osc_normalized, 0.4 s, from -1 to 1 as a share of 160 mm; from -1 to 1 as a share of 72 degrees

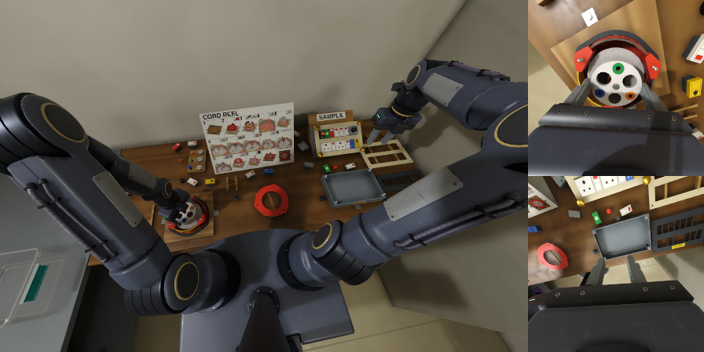R 381 -469 1118, 0 0 -100, -17 -98 0, 40. L 325 278 872, 0 0 -100, 88 -48 0, 89. Base. Camera 38 -11 1588, 49 -8 -87, -16 -99 0

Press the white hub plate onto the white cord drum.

[0.000, 0.000, 0.000, 0.000, 0.000, 0.000, 0.28, 0.001, 0.004, -0.044, 0.000, 0.000, 0.000, -0.42, 0.000, 0.000, 0.000]
